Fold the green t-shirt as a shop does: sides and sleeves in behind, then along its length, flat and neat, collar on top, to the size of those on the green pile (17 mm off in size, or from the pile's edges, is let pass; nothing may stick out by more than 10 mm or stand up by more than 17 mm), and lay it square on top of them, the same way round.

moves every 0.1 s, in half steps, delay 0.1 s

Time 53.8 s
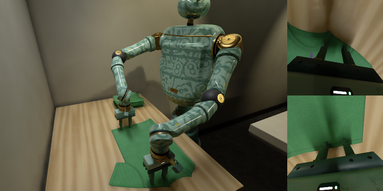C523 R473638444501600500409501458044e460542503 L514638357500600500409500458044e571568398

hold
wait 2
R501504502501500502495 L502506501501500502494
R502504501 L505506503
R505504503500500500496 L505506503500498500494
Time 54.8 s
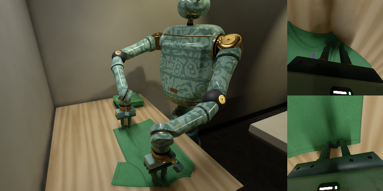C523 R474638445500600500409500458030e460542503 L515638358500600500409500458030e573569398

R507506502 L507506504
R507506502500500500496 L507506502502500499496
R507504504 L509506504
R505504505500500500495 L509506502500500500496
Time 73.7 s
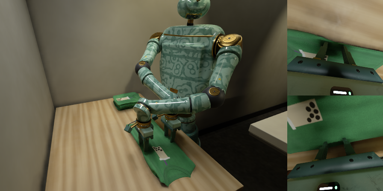C523 R534633416500600500459500591047e498554474 L500634399500600500459500591047e570564395

R502514501 L501512502
R502514501 L501512502
R501512502 L501514502
R500512500 L500514500
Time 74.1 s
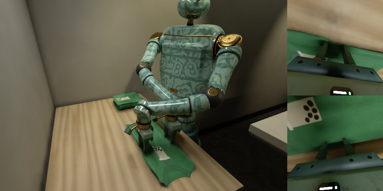C523 R534636416500600500459500591047e500555475 L500637399500600500459500591047e570565397

R500510500 L500510500
R500508500
hold
hold
R500506500
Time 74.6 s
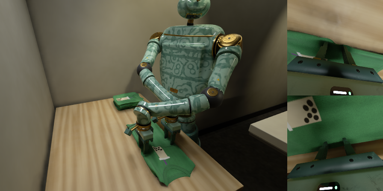C523 R534637416499600500459500591047e501556475 L500638399500600500459500591047e569565397

R500504500
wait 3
L502504499
hold
hold
R500506500500500500495 L502504499500500500496
L501506498
R501504498500500500495 L503506495500500500495
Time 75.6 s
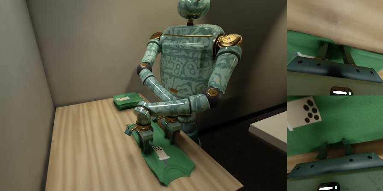C523 R534637416499600500459500591043e501556475 L500638399500600500459500591043e570565397

R501504496 L503504495
R501506496499500498496 L504506493498500501496
R502506493 L504506493
R502504493500500500496 L504506493500500500495
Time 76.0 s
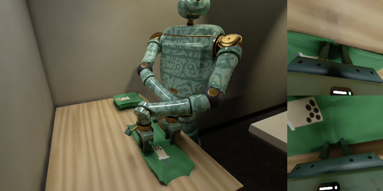C523 R534637415500600500459500591034e501556474 L500638399499600500459500591035e570565397

L504506493
R501506496500500500495 L504506493499500498496
R500506494 L504506493
R502504493500500500496 L504506493498500501496
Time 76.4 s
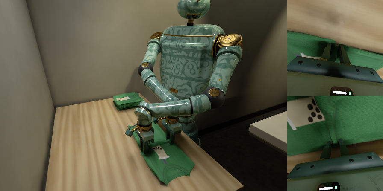C523 R535637414500600500459500591026e503556474 L500638398499600500459499591026e571565396

L506506490
R503506495500500500495 L506506492500500500495
R503506495 L504506493
R503504495500500500495 L504506493499500498495
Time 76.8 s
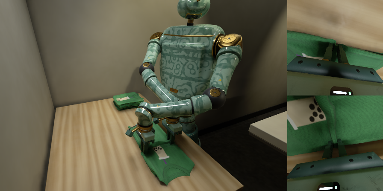C523 R535637413499600500459500591018e504555473 L501638397499600500459499591018e571565396

R502506493 L504506493
R500506494500500500496 L504506493499500498496
R501504496 L504506493
R501506496499500498495 L503506495500500500495
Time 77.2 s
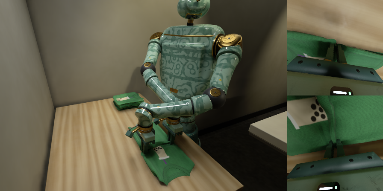C523 R536637412499600500459500591011e506555472 L501638396500600500459499591011e571565395

R503506495499500498495 L505506495498500501495
L505506495
hold
R499504498
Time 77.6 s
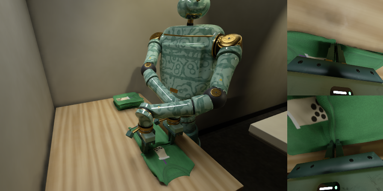C523 R536637412500600500459500591007e507555472 L501638395499600500459500591008e572565395

L502508499
hold
hold
Re503510505
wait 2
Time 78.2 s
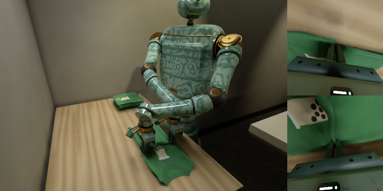C523 R536637412500600500459500591007e507556473 L501638395499600500459500591008e572565395

R498500499 L502504499
R498494499 L502498499
R499486498 L501490498
R500480500 L500482500
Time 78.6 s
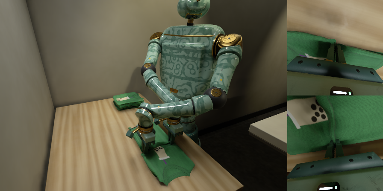C523 R536636411500600500459500591007e506556473 L502637395499600500459500591007e572564395

R500476500 L500476500
R501474502 L500472500
R500470500 L498470499
R500468500 L498470499
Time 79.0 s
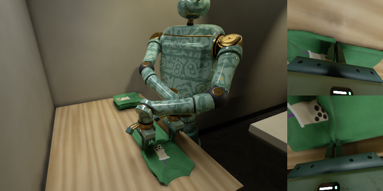C523 R536630411500600500459500591007e503553472 L501632394499600500459500591007e573562393

R500468500 L498468501501498498500
R501468502 L498466501
R501468502 L498466501
R501468502 L500470500
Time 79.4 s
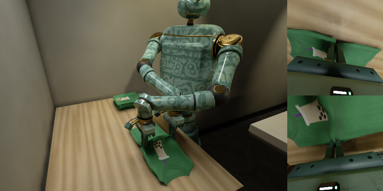C523 R536624411500600500459500591007e500549472 L501625394500600500458500591007e572559391

R502470501 L499472498
R502472499 L500472500
R500476500 L498476501
R500480500 L498478501
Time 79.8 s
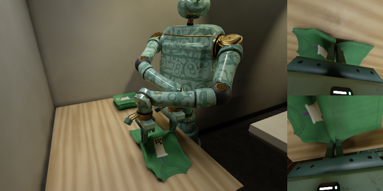C523 R536619411500600500459500591007e498547471 L501620394500600500458500591007e572558390

R501484502 L498482501
R501488502 L500488500
hold
hold
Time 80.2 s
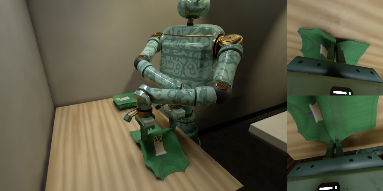C523 R536616412500600500459500591007e497545471 L500617394500600500458500591007e572556389

hold
L501498502
R500498500 L501496502
R502494499 L500494500
R502488499 L502490499
R502486499 L502486499
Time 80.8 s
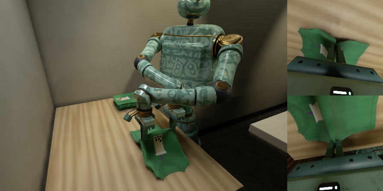C523 R536615411500600500459500591007e497544471 L500616394500600500458500591007e572556389

R500484500 L500482500
R500480500 L500480500
R500478500500502500500 L500478500
R502476499 L502476499
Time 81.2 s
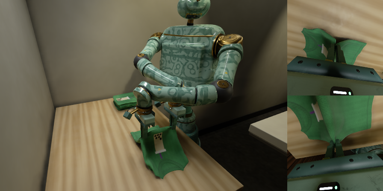C523 R536612411500600500459500591007e496542470 L500613394500600500458500591007e572554388

R502474499 L500474500
R502470499 L500470500
R500470500 L499470498
R502468499 L501468498
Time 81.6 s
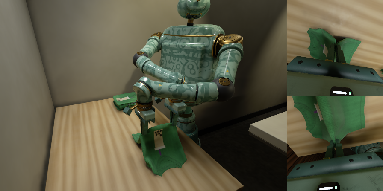C523 R536607411500600500459500591007e495539470 L500608394500600500458500591007e572551386

R502466499 L502466499
R502464499 L500464500
R500464500 L500464500
R501464498 L499464498
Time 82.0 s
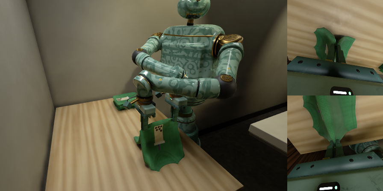C523 R537600411500600500459500591007e494535469 L500601393500600500458500591007e572548385

R501464498 L502464499
R504464499 L501462498
R502464499 L502462499
R502464499 L500462500500502500500
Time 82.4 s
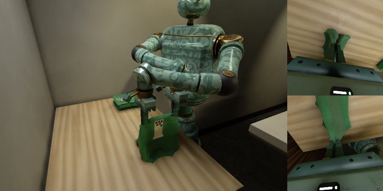C523 R537593410500600500459500591007e494530469 L500594393500600500458500591007e572543383

R502464499 L500464500
R502464499 L499464498
R500466500 L502466499
R500468500 L500468500
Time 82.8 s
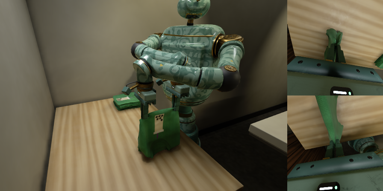C523 R537584410500600500459500591007e493524468 L500585392500600500459500591007e571538381

R502470499 L500470500
R502472499 L500470500
R502474499 L502472499
R501474498 L499474498
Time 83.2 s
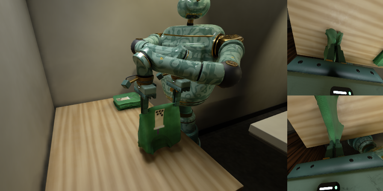C523 R537579410500600500459500591007e494522468 L500580392500600500459500591007e571535381

R502478499 L500478500
R500480500e500496500 L500480500
R500482500 L502484499
R500486500 L500486500
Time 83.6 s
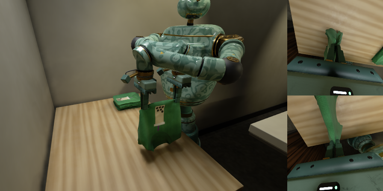C523 R537574409500600500459500591007e494519468 L500575392500600500459500591007e571531380

R502490499 L500488500
R501494502
hold
hold
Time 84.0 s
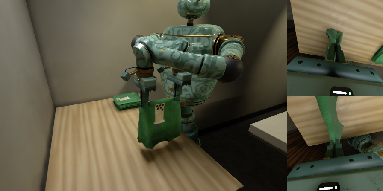C523 R537572409500600500459500591007e494518468 L500573392500600500459500591007e570530380

hold
hold
hold
hold
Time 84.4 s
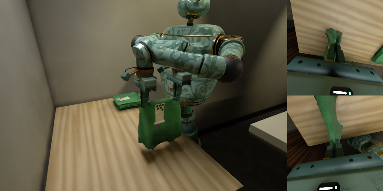C523 R537572409500600500459500591007e494518468 L500573392500600500459500591007e570530380

hold
hold
hold
hold
R498498509500496500500 L499498504498496501500
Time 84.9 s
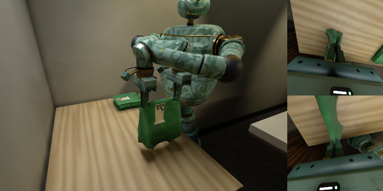C523 R537572409500600500459500591007e494518468 L500573392500600500459500591007e570530380

R494498518500490500500 L500498508498492501500
R490496525500488500500 L499496511500488500500
R489496528500488500500 L497496511500486500500
R489496530500486500500 L497496513500486500500
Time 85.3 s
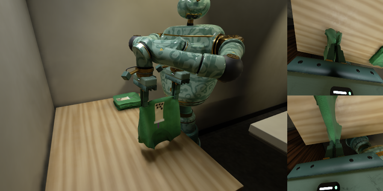C523 R535572413500600500453500589007e491518469 L500573393500600500453500588007e570529380

R487498530502484499500 L497496513500486500500
R486498533502484499500 L498496515500484500500
R484496535500484500500 L498498515500482500500
R481496538500482500500 L498498517500482500500
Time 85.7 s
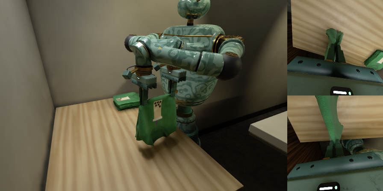C523 R533572419500600500444500583007e485517473 L499572396500600499444500583007e569528381

R479496539500480500500 L498496517500482500500
R480496540502480499500 L498496517500480500500
R478496541502480501500 L498496517500478500500
R476496541501478502500 L497496519500476500500
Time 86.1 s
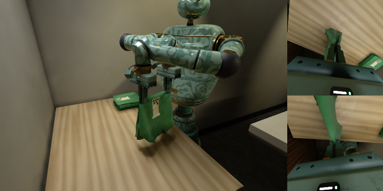C523 R527571428500600500432500573007e476516479 L499572399500600499431501573007e568526381

R474496542500476500500 L497496519500476500500
R472496542502474499500 L497496521501476502500
R470498543502474499500 L497496521501476502500
R470498543500474500500 L499496521502474499500
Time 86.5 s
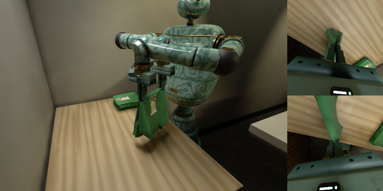C523 R522570436500600500421500561007e470515485 L498571403499600499421500561007e567524382

R468496543500474500500 L500496523502474499500
R464496543502474499500 L498496523500472500500
R463496541502472501500 L498496525500472500500
R461496541501472502500 L498496525500472500500
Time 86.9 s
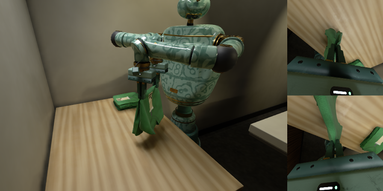C523 R515570444500600500411500545006e463513493 L497571408500600499411500545007e565522382

R461496539500472500500 L498496525500472500500
R458496538500470500500 L499496527500470500500
R456496536502470499500 L499498527502470499500
R456496536504470499500 L497498528503470497500
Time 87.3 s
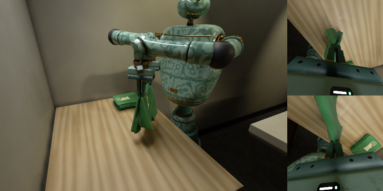C523 R506569452500600500403500525006e457511504 L497570413500600499403500525007e563519384

R455498534503470497500 L497496528503470497500
R453498533503470497500 L497496528503470495500
R452496531505470497500 L497496528505470497500
R451496527505468497500 L495498530505470497500
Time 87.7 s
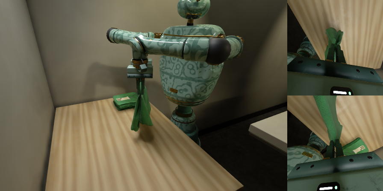C523 R496569459502600502400502504006e452509515 L496570419502600502400502504007e560516386

R453498525505468497500 L497498530505468497500
R452498523506470498500 L495498530505468497500
R452498523506470498500 L493498531505470497500
R452498521506470498500 L493498531505470497500
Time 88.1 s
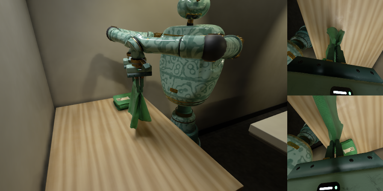C523 R486569464504600507402505482006e450507523 L495570425504600506402505481007e558514388

R451498519506470498500 L493496529506470498500
R453496516506470498500 L493498529506470498500
R454496512506470498500 L491498529506470498500
R455498512506470500500 L491498529506472498500
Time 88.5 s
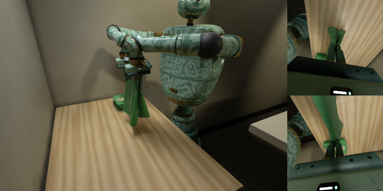C523 R476568467504599511408508461006e450504529 L493570431504599511408508461007e555512390

R455500510506470500500 L489498530506472500500
R454498508506472500500 L489500530506472500500
R456498507506472500500 L489498528506472500500
R460498506504474501500 L489498528506474500500
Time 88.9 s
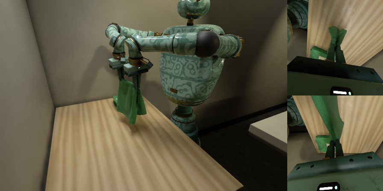C523 R466568469502599516418511444006e450502530 L490569437501599515418510443007e553511393

R462498504504474501500 L488498526506474500500
R461500502504474501500 L488500526506474498500
R463500499504476501500 L488500526504476501500
R465500501504478501500 L488500524504478501500
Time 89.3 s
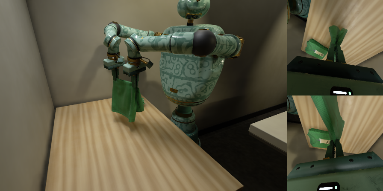C523 R457569470498598520431513428006e451500530 L487570443498598519432513428007e550510395

R467498500504478501500 L488498524504478501500
R468498498505478503500 L485498522504478501500
R470498497505478503500 L487498520504480501500
R473500499505480503500 L486498518504480501500
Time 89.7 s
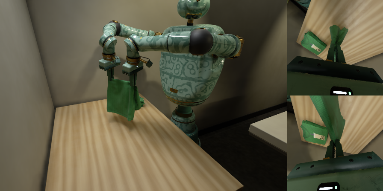C523 R450568469494597522443515419006e451498528 L484570447494597521443514419007e548510397

R473500499502482501500 L489498520504482501500
R474498496502482501500 L488500518502484501500
R477498498502484501500 L488500516502484501500
R481498497503486503500 L489500513502484501500
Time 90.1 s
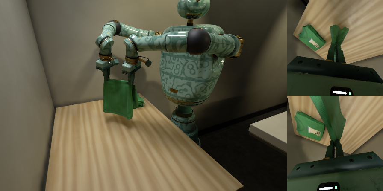C523 R445568469491597523453516413006e452498527 L482570450491597523452516413007e547509399

R483500496502486501500 L491500515502486501500
R484500496502488501500 L491500513502488501500
R487500497501490502500 L490498511502490501500
R492498500501494502500
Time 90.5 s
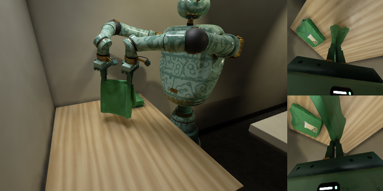C523 R441569468487596524461517409006e452497525 L479570453488596523462517409007e546509401

L501498504501498502500
R500498500500498500500
hold
L500500500
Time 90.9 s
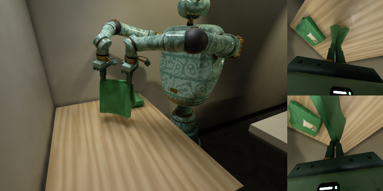C523 R441568468487596524463517409006e452497525 L479570454487596523462517409007e546509401

hold
hold
hold
hold
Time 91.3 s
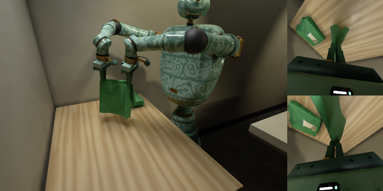C523 R441569468487596524463517409006e452497525 L479570453487596523462517409007e546509401

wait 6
Re505486497
R502500499e515464486
Re523450477
Re527448476 L502498499
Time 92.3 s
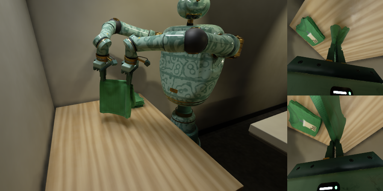C523 R441569468487596524463517409006e455491522 L479570454487596523462517409007e546509401

Re529450476
Re532452473
Re526464481
hold
